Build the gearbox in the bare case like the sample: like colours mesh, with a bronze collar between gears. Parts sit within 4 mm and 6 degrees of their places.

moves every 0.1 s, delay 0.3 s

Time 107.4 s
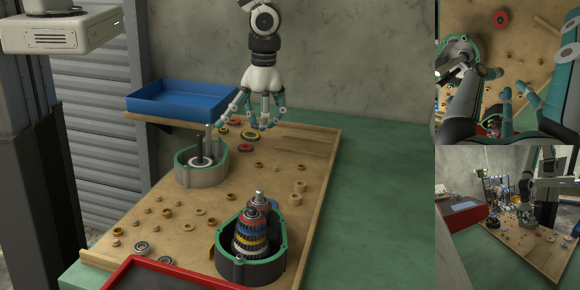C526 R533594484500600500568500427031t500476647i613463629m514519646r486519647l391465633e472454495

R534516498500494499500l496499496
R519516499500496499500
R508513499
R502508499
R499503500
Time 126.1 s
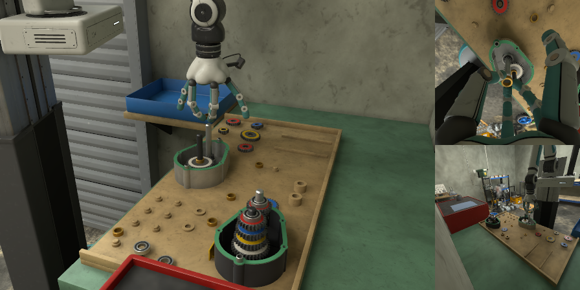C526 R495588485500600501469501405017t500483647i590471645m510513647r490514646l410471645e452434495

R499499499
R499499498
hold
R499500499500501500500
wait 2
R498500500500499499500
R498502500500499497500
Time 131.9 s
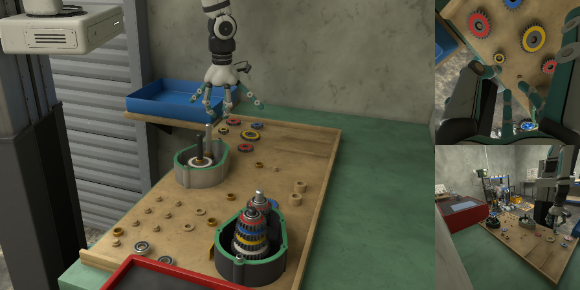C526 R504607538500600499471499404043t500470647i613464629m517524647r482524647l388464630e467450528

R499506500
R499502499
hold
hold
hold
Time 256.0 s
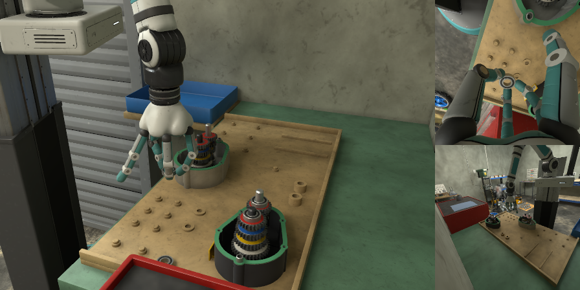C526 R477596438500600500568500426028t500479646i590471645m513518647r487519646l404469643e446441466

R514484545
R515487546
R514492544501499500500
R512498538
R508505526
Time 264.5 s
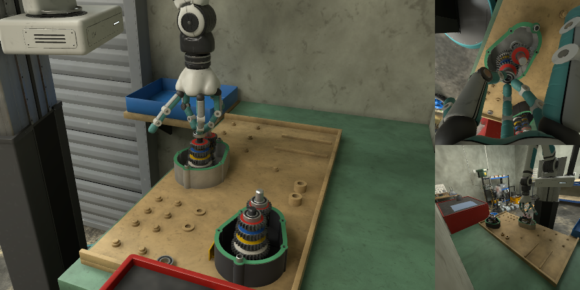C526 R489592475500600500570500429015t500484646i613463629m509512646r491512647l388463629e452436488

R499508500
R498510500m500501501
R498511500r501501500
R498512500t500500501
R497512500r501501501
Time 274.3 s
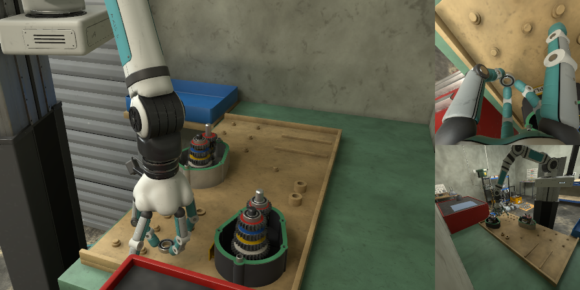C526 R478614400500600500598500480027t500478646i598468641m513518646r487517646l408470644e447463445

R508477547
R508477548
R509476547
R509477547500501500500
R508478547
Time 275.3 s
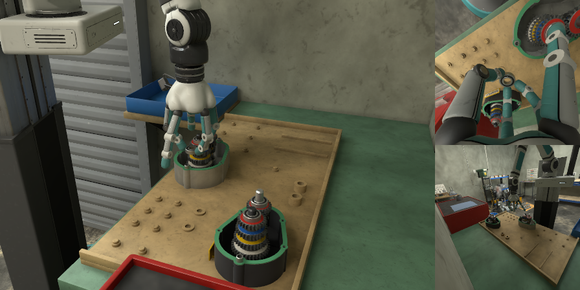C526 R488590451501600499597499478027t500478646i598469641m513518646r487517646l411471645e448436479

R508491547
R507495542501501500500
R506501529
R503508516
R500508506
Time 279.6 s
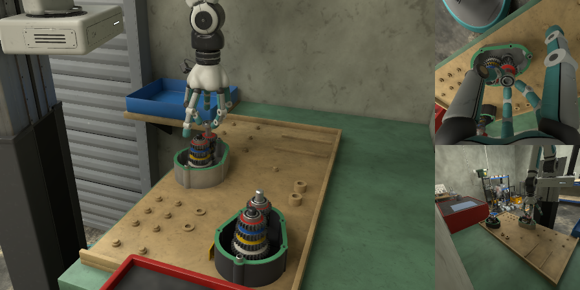C526 R494593485500600499597500476030t500477647i596469642m513519647r487518647l411471645e455436494

hold
Ri504499498l495498497
Ri510497493l487496492
Ri511496492l484495490
Ri511496491r500501500l485495490
Rl488496491
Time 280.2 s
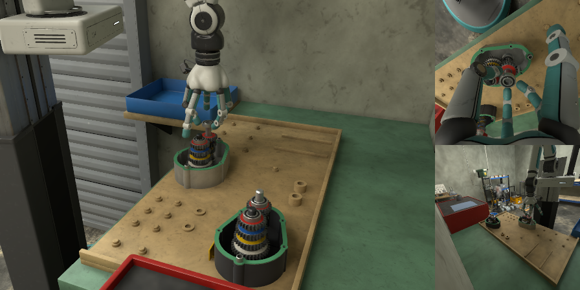C526 R494593485500600499597500476037t500473647i599468641m515522647r485521647l409470644e455437494

Ri505498495
Rl495498496
R499498500
R499495500i504499497
R499493499
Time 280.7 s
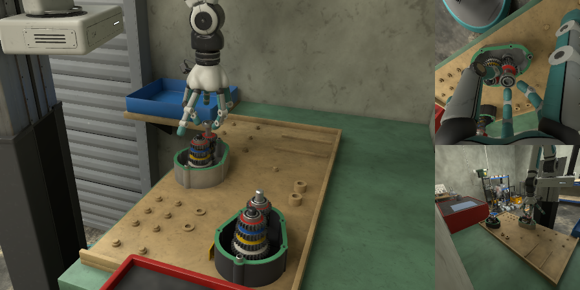C526 R494593485500600499597500476038t500473647i611464631m516522647r484522647l389464631e455437494

R499493499501500499500i503499497
R499495499
R499497499
hold
R499499500t500501500
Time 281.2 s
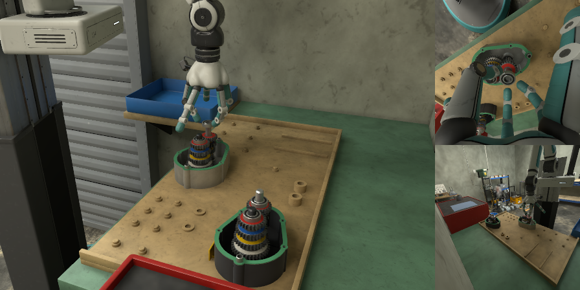C526 R494590485500600500597500476038t500473647i613463629m516522647r484522647l387463629e453435495

Rt500504500m498497500r502497500
Rt500508500m496494500r504494500
Rt500510500m494491500r506491500
Rt500506500m497496500r503496500
Rt500505500m497495500r503495500
Rt500505498i499501501m497496498r503496498
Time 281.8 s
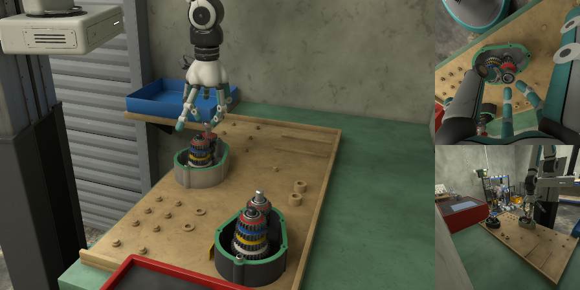C526 R494590485500600500597500476026t500480647i613463629m513517647r488517647l387463629e453435495

Rt500512493i495502504m493491494r507491494l502501502
Rt500502499i500500501m498498499r501498499l500500499
Rt500497502m501501502r499501502
Rl498500498
hold
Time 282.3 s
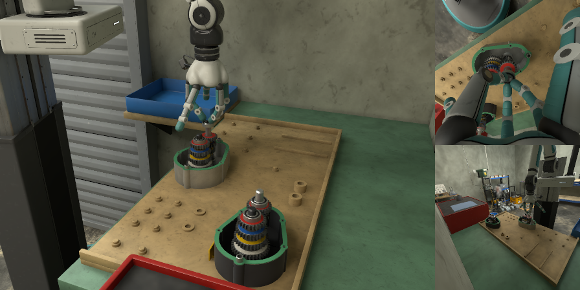C526 R494590485500600500597500476005t500491643i610464631m507509644r493509644l389464631e453435495

Rm500501500r500501500l499500500
hold
hold
hold
hold
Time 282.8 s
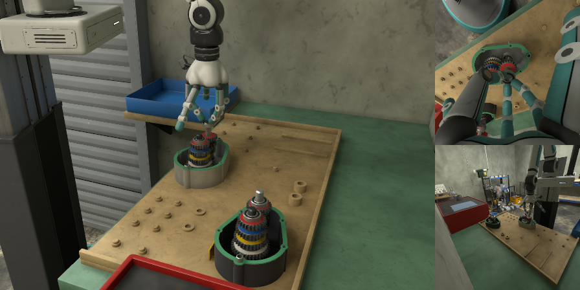C526 R494590485500600500597500476014t500485647i612464629m509512647r491512647l386463628e453435495

R499501499
R499504499
R499506500
R499508500
R498510500
R498512500m501501501
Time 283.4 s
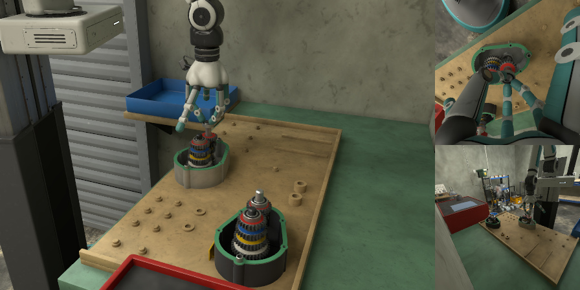C526 R494591485501600500597499476014t500485647i612464629m509512646r491512646l387464629e454435494

R498515500t500499500r499501502
R498516500m502503503r498502503
R497516500m503504504r497503504
R497517500t500499501m503505504r496505504
R497518500m504506504r496506504
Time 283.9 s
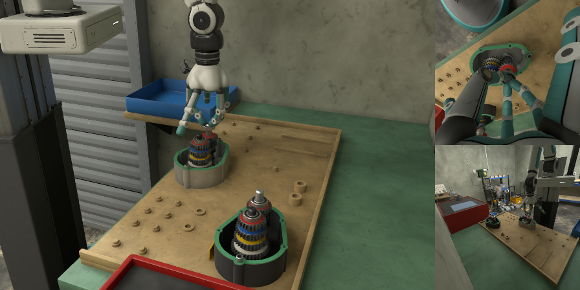C526 R495593485501600500597499476010t500485646i612464629m507509644r493509644l387464629e456437494

R496520500t500500501m504508505r495507504
R496523501r495508505
R497522501m502505503r498504503
R496518500t500504498i498501502m498499500r502499500l502500502
R495518500t500508495i495502504m496496497r504495497l505501505
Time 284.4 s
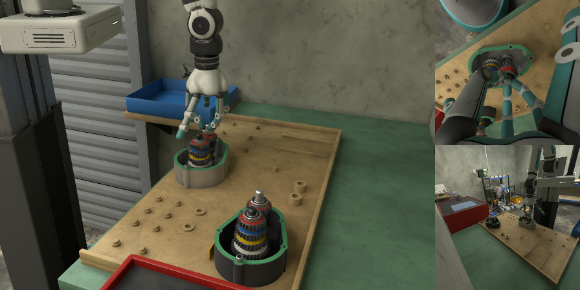C526 R494597485501600500597499476012t500485646i612464629m509511645r492510645l387464629e458439493

R496519500i494502505l507502506
Rt500511494i494502505m495494496r505493496l508503507
Rt500518490i494502505m491489493r509489493l506502505
Rt500526483i494502504m487483487r513483487
Rt500527481i494502504m486482486r514482486l503501502
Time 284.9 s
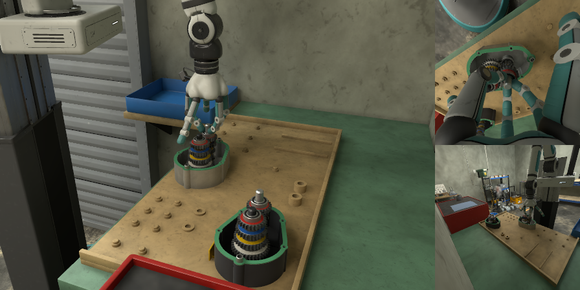C526 R494598485501600500597499476011t500485645i607465634m508510643r493509643l395466636e459440493

Ri494502504
Ri494502504l502501501
Ri494502504m486482486l503501502
R498511500i493502504l504501502
R500500500t500526482i494502503m487483487l504501503
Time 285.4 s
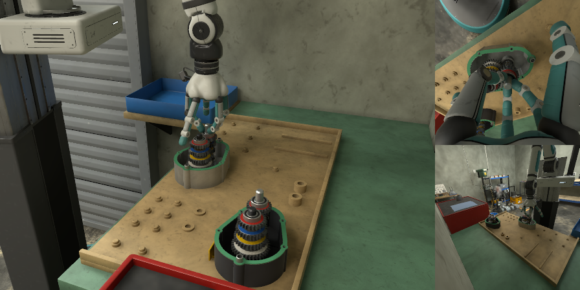C526 R494598485500600500597500476010t500486645i598468640m508510643r493509643l400467640e459440493

R500491499t500513492i499500501m493491494r506491494l501500500
R500484499t500501500i504499498m499500500r501500500l497499498
R499482499t500501499r500500499
R499486500t500501499m499501499r500501499
R499492500t500499499i502499498m500501499r499502499l499500499
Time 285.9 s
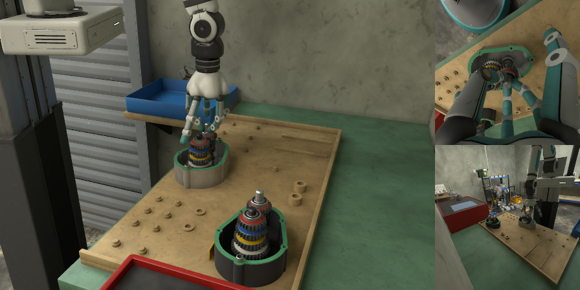C526 R494595485500600500597500476010t500484646i594470643m509509644r493509644l404469642e457438494

Rt500493501i509497494m504507501r495507502l491497494
Rt500491502i512496492m506509503r494509503
Rt500492502i511496493r494509503l483495487
R498499499i509497493m503505502l488496490
Ri505498495m502503501l492498493
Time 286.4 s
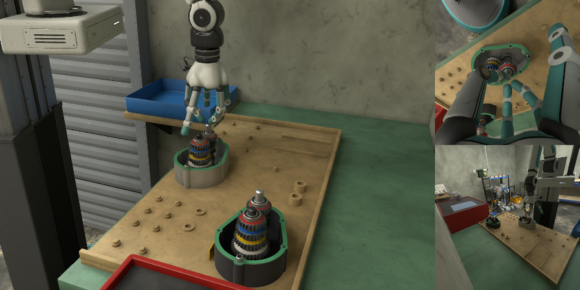C526 R495591485500600500597500476021t500480646i603467637m511514644r490514645l401468641e454435494

Rt500499500i503499497l496498496
Ri503499497l497499497
Rr499501500
hold
hold
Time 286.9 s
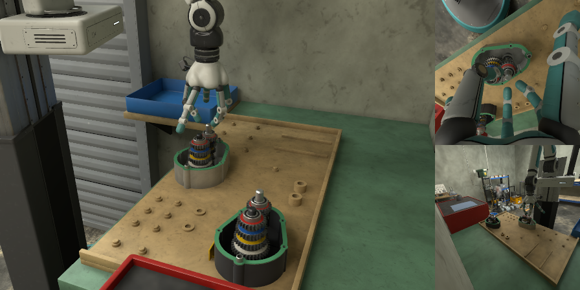C526 R494591485500600500597500476033t500475647i610464632m515520646r486520646l388464630e454435494

R499495500t500496500m502503500r498503500
R499488500t500493500m504506500r496506500
R495480501t500490500m506509500r494508500
R489474502t500489500m507510500r493509500
R481470504t500489500m507510500r493510500
R475468505t500489500m507510500r493510500
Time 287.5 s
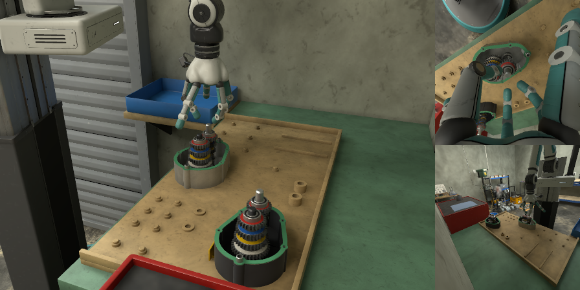C526 R494586485500600500597500476045t500469647i611464631m518524646r482525646l388463629e450432495

R473469506t500489500m507510500r493510500
R475472506t500488500m507510500r493510500
R480479505t500488500m507510500r493510500
R486485503t500488500m507510500r493510500
R492491501t500489500m507510500r493510500
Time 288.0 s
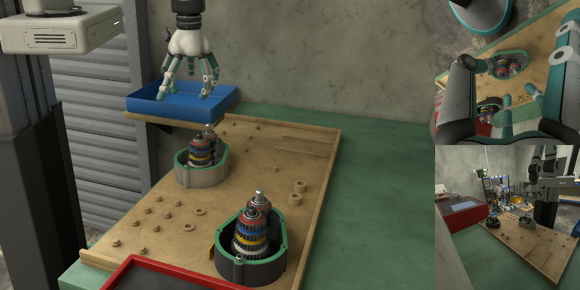C526 R482570488501600500597499476080t500452647i611464631m528539646r472539646l388463629e429421501

R496495500t500489500m507510500r493510500
R497498500t500489500m507510500r493510500
Rt500489500m507510500r493510500
Rt500489500m507509500r493510500
Rt500489500m507509500r493509500
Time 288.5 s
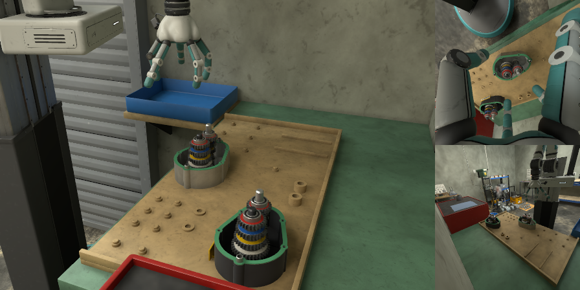C526 R477565489501600500597500476116t500434647i611464631m538553647r462553647l388463629e421418503

Rt500488500m507509500r493509500
R499499499t500488500m507510500r493509500
Rt500491500m506508500r494508500
hold
hold
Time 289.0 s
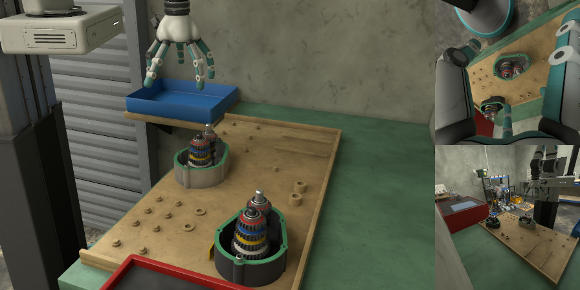C526 R477565489500600500597500476153t500415647i611464631m549568647r451568647l388463629e421418503

hold
hold
hold
hold
hold
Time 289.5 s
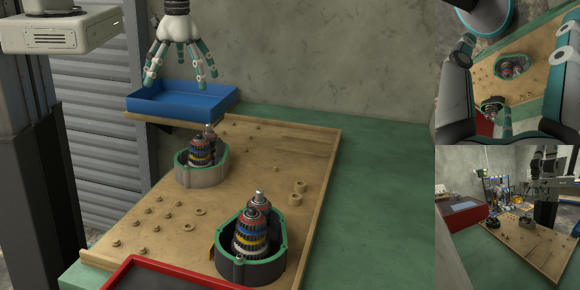C526 R477565489500600500597500476158t500410647i611464631m553573647r447573647l388463629e421418503

hold
hold
hold
hold
hold
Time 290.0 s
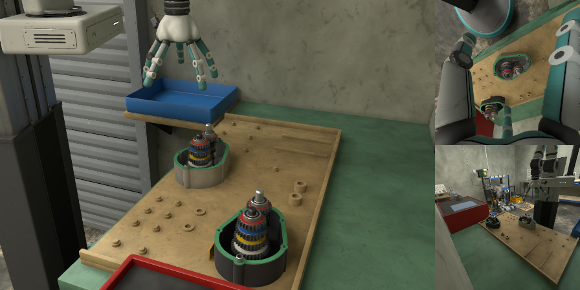C526 R477565489500600500597500476158t500410647i611464631m553573647r447573647l388463629e421418503

done
